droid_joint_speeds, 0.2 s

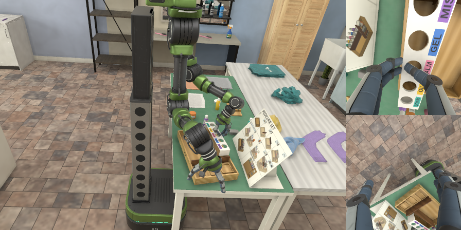R joints 80 0 111 31 -85 132, 208 -621 1075, 0 0 -100, -88 47 0, 126, tips 0 -75 146, 12 74 147, -12 74 147. L joints -42 16 68 29 -106 57, 383 -109 937, 7 3 -100, -98 -21 -7, 0, tips 0 8 144, 12 -8 146, -12 -8 146. Torso joints 845. Base. Camera 10 -1308 1866, 4 83 -56, 100 -1 7

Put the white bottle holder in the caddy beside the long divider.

[0.00, 0.00, 0.00, 0.00, 0.00, 0.00, 0.00, 0.000, 0.000, 0.000, 0.000, 0.000, 0.000, 0.000, 0.000, 0.000, 0.00, 0.02, -0.09, -0.01, 0.06, -0.04, 1.00, 0.000, 0.001, 0.010, 0.000, 0.000, 0.000, 0.000, 0.000, 0.000, 0.000, 0.000, 0.000, 0.00]
